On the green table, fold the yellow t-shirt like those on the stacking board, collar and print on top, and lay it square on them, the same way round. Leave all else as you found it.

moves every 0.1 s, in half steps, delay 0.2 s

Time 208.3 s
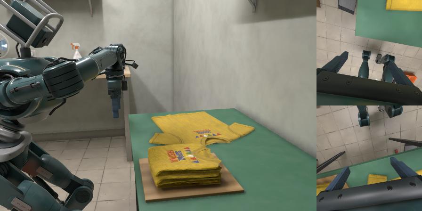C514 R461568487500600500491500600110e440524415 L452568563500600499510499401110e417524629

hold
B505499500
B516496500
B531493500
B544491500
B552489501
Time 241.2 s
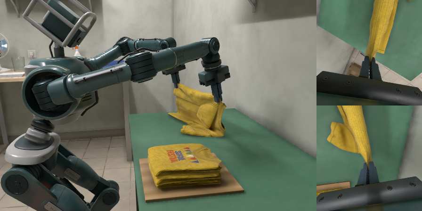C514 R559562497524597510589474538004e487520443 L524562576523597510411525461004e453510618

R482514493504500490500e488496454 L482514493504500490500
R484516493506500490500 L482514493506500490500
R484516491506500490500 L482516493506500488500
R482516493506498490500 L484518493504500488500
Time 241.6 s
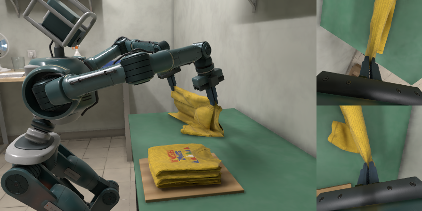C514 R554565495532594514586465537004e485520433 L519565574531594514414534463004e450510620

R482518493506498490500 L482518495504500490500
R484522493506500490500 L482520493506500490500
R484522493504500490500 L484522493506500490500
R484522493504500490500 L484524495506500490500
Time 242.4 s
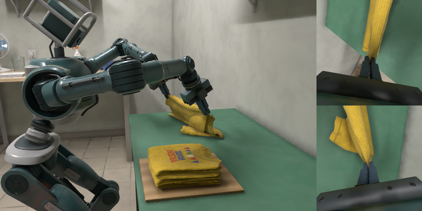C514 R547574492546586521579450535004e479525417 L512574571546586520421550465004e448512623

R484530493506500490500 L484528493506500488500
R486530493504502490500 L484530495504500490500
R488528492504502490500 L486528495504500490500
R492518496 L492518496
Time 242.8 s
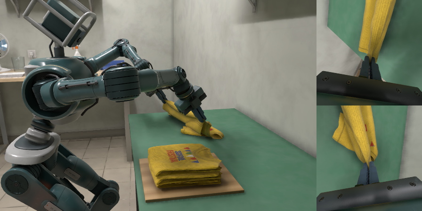C514 R543580490553581524575442532004e477528411 L509580569553581523425558468004e450513622

hold
R500500500500500498500
hold
hold
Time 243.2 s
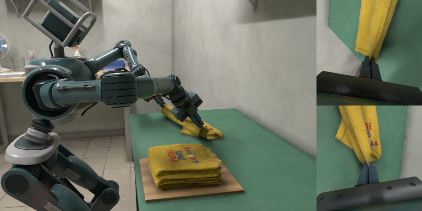C514 R542583490556579525573439531004e476530410 L507583568556579524427561468004e452514621

hold
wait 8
R496506498502500498500 L494506498502500496500
R490514496502500496500 L490514496502500494500
R488518492502500496500 L488516494502500494500
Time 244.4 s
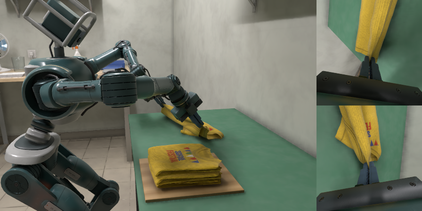C514 R541584490557578525572438531004e476530409 L507584568557579525428562469004e452514621

R488516492502500496500 L488516494502500496500
R488514494502500496500 L488514494504500496500
R488514494500500496500 L488514496504500496500
R488514494500500496500 L486514495502498496500
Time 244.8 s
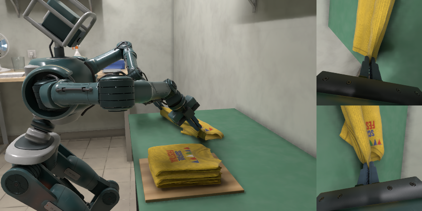C514 R539587488559576526570435530004e474533407 L504587567559576526430565470004e454516620

R486512493e492502488 L486512495
R486512493e492500488 L486512495
R486512493e494506492 L486512495
R486514493e494506492 L486512495500500498500
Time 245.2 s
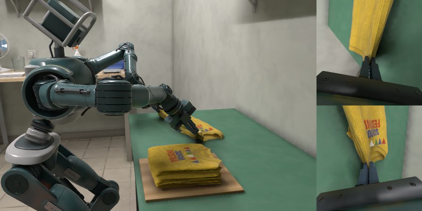C514 R536590487560575526569434530004e473534405 L502590566560575527431566470004e456517618

R486510495502500498500 L484510495e508500490
R486508495 L484510495502500498500
R486510493 L488508494
R488508494 L488508494
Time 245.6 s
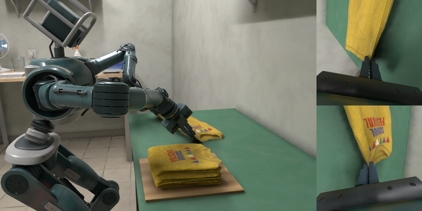C514 R533592486561575527568433530004e471535402 L498592565561574527432567470004e458518616

R490506494 L488506494
R490506494 L490506496
R492506496 L492506496
R496504498
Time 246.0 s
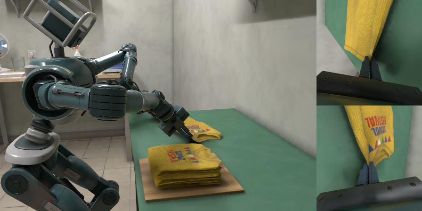C514 R530594484561575527568433530004e470536401 L495594563561574527432567470004e459519615

L498500500
hold
hold
R504494502500500498516 L504496502500500500516
R506490504500500498524 L508492504500500500524
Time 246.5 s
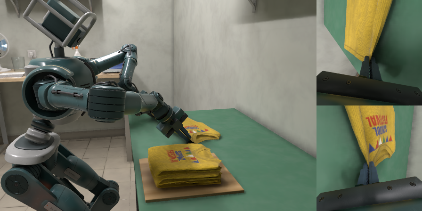C514 R529595484561575527568433530004e469536401 L495595563561574527432567470004e460519615

R506490504 L506490504
R504494502 L504492502
R502496500
L500498498
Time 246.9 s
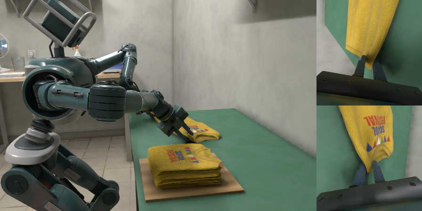C514 R530593485561574527568433530028e470536401 L496593564561574527432567470028e459518616

R498498498 L498498498
R496498498 L496498498
R492496498 L494498498
R490496496 L490498496
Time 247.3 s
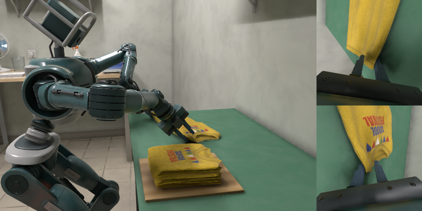C514 R530593484561574527568433530028e469535401 L496592563561574527432567470028e459518615

R488496494 L486496495
R486494493 L486494495
R484490493 L484492495
R482490493500500500503 L482490493500500500503
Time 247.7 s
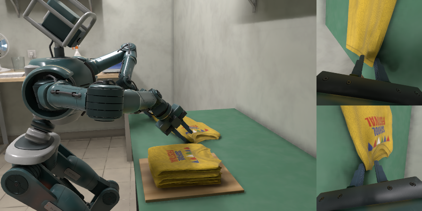C514 R528592483561574527568433530028e468535399 L493592562561574527432567470028e459518615

R486490493 L486488493
R488488494500502502505 L488488494500502502500
R490484496496506508500 L490484496496506510500
R492480496493510516504 L492478496495510516506
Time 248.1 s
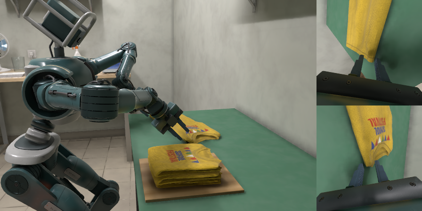C514 R524589482561574527568433529033e466535397 L489589561561574527432567471031e459516614

R494472498493512520500 L494472498493512518500
R494466498493512520503 L496468498493512520503e457478532
R494462498493512520500 L496464498493512520500
R496462498493510518500e511464522 L496462498493510518500
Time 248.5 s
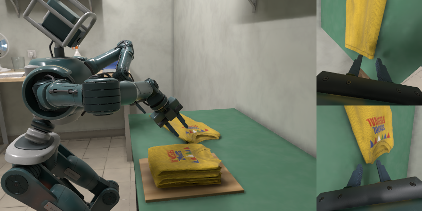C514 R522584481554582519578443527040e468529401 L488584560554582519422557473040e451512621

R498476498494506510500 L498476498496506512500
hold
hold
hold
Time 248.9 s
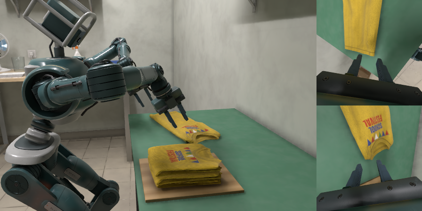C514 R522577481546588512585453524040e470524404 L487577560545588513415547476040e446510624

hold
hold
L498500500
R500502500
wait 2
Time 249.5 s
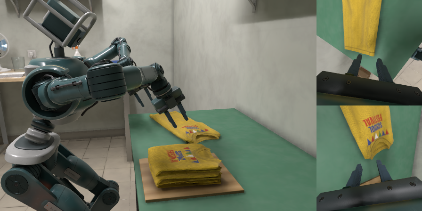C514 R522578481546588512585452524040e470524404 L487578560545588513415547476040e446510624

hold
R495500516504512506503 L530500495500514504503
R489500532508526510506 L558502488500528510506
R487502537508530510500 L565504485500532512500
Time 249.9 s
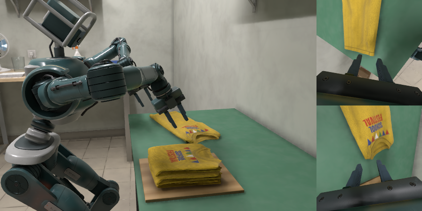C514 R521578482545589512586454520043e471524405 L490577559545589511413546480043e446511624

R487502535506530510503 L565502483500532512503
R489502534506530510500 L561502484500532512500
R489504534508530510503 L559502484500532512503e523506481
R489504532508530510500 L557504484500532512500e525506479
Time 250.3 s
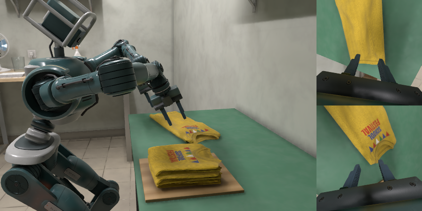C514 R518578490540591507592460496049e477522414 L504578556537593502407537502049e451514622

R489504532508530510503 L553504484500534512503e527512479
R491506534508530510500 L551504484498534510500e529514477
R491506532506530510503 L549506484498532510503
R491506530506528510500 L545506484500532510500
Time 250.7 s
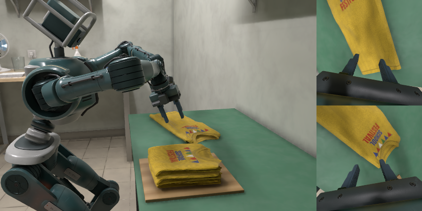C514 R516579497534594504591468472055e481522422 L516579553528596493408528526055e457516616

R491506530508528510503 L543506484500532512503
R493506528508530508500 L541506484500532512500
R493508528508530510503 L538508487502532510503
R495508528508530510500 L534508487502532510500
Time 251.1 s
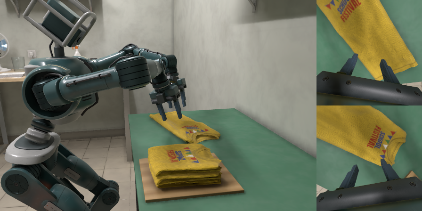C514 R514580504529596502584476451061e484522429 L526581549516598488414520548061e464520609

R495506528508530510503 L531508485500532512503
R495506526508528510500 L529508485500532512500
R497508526508528510503 L527508485500532510503
R497510526506530510500 L521508485500532510500
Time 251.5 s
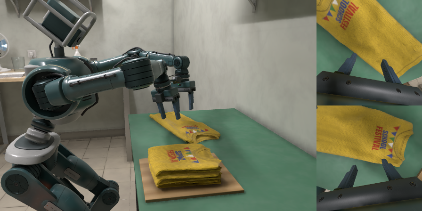C514 R513582510522598503572486432067e486524435 L533582546504599487427512567067e471525599

R497510524506530508500e505500524 L517510485500532510500
R497510524506522506500 L515510483502524508500
R499510524506516504500 L515510483504516504500
R497512524504514502500 L513512485504514502500
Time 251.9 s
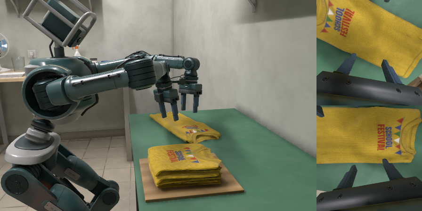C514 R513584516516599504556494418070e488524440 L537585543493599487443506582070e476529588

R499514522504512502500 L512516488504514502500
R499516520504512502500 L512516488504514502500
R501516520504514502500 L509516486504512500500
R501516520504514502500 L507518486504512500500
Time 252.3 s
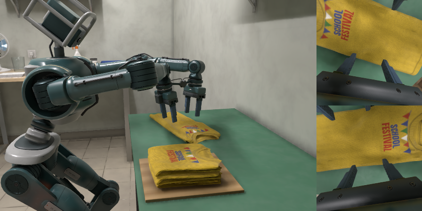C514 R512587521515599505548498412070e489526444 L540588540490599491453503588070e478532579

R501516518504512502500 L506516488504512502500
R502510510 L502510492502508502500
hold
R500500502500500500500
